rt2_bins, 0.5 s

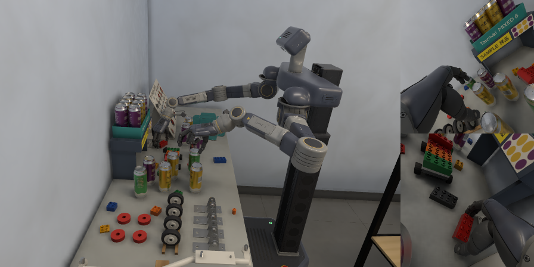R 659 -138 837, -1 -1 -100, 51 86 -1, 76, tips 15 1 124, 24 92 125, 7 92 125, -10 41 66, -21 39 59. L 492 270 1035, 37 0 -93, -93 0 -37, 73, tips 15 -3 125, 24 -91 125, 6 -91 125, -10 -40 66, -21 -39 60. Base. Camera 485 1296 1568, -3 -91 -42, -100 0 6

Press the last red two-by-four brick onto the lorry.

0 128 128 128 128 128 128 134 128 140 128 127 120 128 128 121 128 128 128 128 128 128 128 128 128 128 128 128 128 61 128 128 128 128 128 128 128 128 128 128 128 128 128 128 128 128 128 128
